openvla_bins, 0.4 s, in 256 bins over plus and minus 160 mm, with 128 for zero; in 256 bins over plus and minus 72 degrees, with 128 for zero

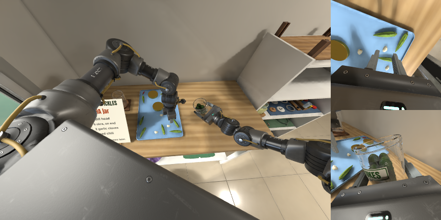R 233 -16 727, -51 -50 70, 69 -73 -2, 83. L 34 57 728, 6 59 80, 18 78 -59, 36. Base. Head 26 53. Camera 720, 0 -59 -80

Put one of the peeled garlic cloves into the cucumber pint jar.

126 130 129 126 122 133 162 121 148 152 128 126 131 84 128 128 128 128 128
